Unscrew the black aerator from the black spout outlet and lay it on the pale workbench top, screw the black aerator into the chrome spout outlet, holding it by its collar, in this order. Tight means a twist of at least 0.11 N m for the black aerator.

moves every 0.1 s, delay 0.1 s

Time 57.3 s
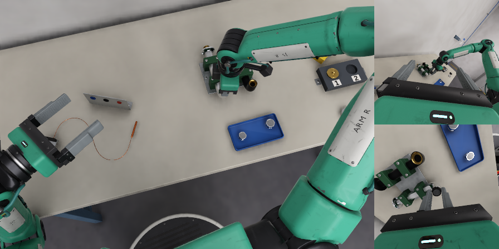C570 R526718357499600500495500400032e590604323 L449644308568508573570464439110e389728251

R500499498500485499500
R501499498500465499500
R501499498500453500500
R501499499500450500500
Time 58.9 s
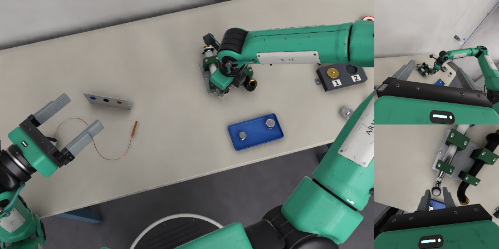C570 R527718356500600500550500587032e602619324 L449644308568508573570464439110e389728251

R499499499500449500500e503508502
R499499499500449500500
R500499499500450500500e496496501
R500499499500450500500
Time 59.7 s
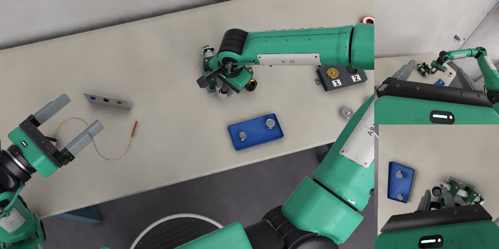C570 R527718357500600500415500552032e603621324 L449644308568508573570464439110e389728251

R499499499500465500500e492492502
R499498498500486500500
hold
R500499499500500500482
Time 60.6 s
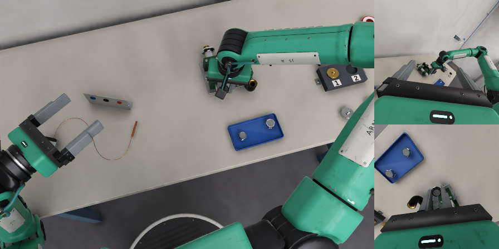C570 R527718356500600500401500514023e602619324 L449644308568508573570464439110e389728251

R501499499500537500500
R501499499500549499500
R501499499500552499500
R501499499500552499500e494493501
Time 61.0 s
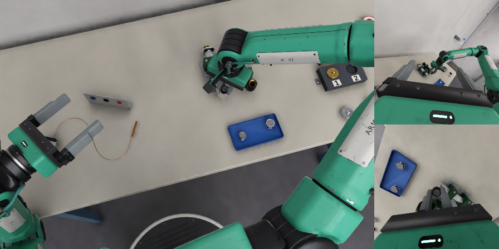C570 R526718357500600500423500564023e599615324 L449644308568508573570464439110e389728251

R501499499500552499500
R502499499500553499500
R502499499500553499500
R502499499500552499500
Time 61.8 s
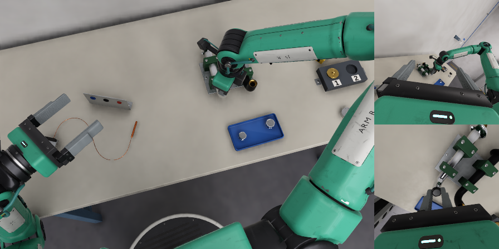C570 R526718357499600501565500576023e592606323 L449644308568508573570464439110e389728251

R502499498500552499500e497498501
R502499498500553499500
R502499498499553500500e499502502
R502499498500552499500e501504502
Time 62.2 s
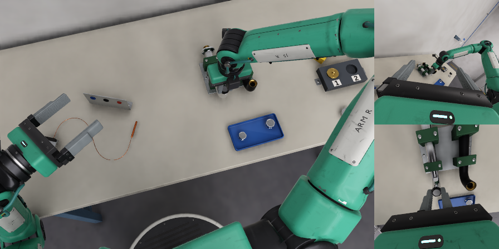C570 R526718357500600500600500508023e591605323 L449644308568508573570464439110e389728251

R502499498500552499500e498501502
R501499498500545499500e501504502
R501499498499534499500
R501499498499528500500
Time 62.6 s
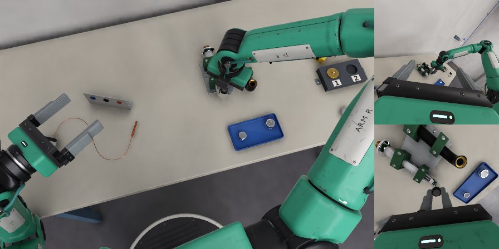C570 R527718357500600500581500441023e592606323 L449644308568508573570464439110e389728251

R501499498500527499500
R501499498500527499500e499502502
R501499498500527499500e506509502
R501499499500519500500
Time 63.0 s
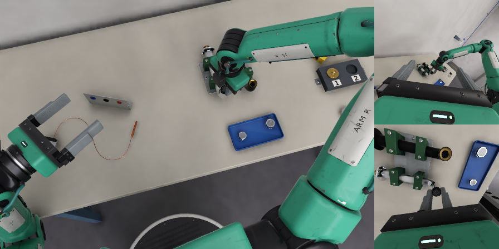C570 R526718357500600500552500415023e592606323 L449644308568508573570464439110e389728251

R501499498500508500500
hold
hold
R500499498500501500521
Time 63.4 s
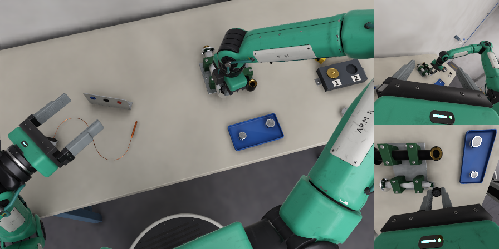C570 R527718357500600500542500409022e593607323 L449644308568508573570464439110e389728251

hold
hold
hold
R499499499500500500516
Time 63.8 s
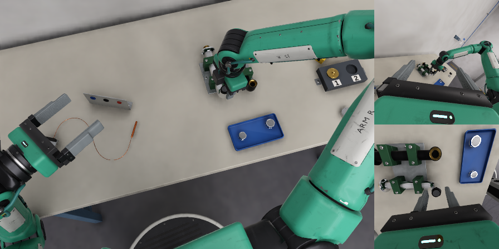C570 R527718356500600500541500409043e593606323 L449644308568508573570464439110e389728251

R500491499
R500480499
R499472502506498500500
R498469506513496501500
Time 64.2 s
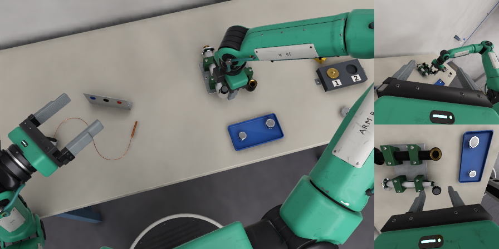C570 R527713357500600501541501409059e595603319 L449644308568508573570464439110e389728251

R498469509517494501500e508484483
R497470512518494501500
R496472517518494501500
R496473520517494501500
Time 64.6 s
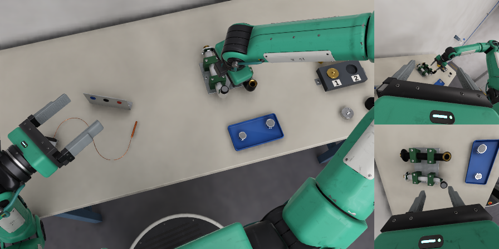C570 R526700362497596527548525416059e598596312 L449644308568508573570464439110e389728251

R495475522517494501500e509502494
R494477524518494501500e513511499
R495480524517494502500e509509500
R495482521514495502500e504504500
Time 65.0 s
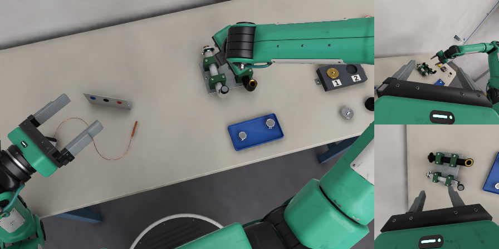C570 R524690373492586550555546430059e603598310 L449644308568508573570464439110e389728251

R496488512509497501500
R498494504504499500500
hold
hold
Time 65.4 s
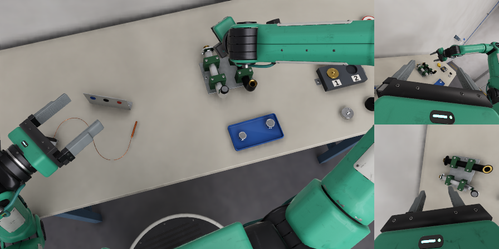C570 R523686378489580559557554438059e603598309 L449644308568508573570464439110e389728251

hold
hold
hold
hold
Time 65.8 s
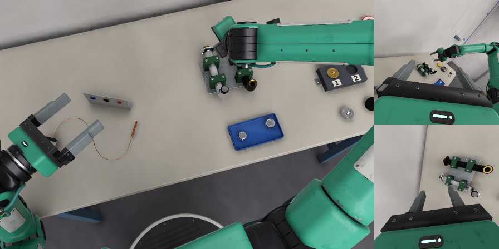C570 R523686378489580559556554438059e603598309 L449644308568508573570464439110e389728251

hold
hold
hold
hold
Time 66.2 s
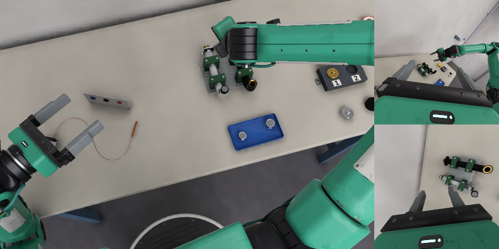C570 R523686378489580559556554438059e603598309 L449644308568508573570464439110e389728251

done
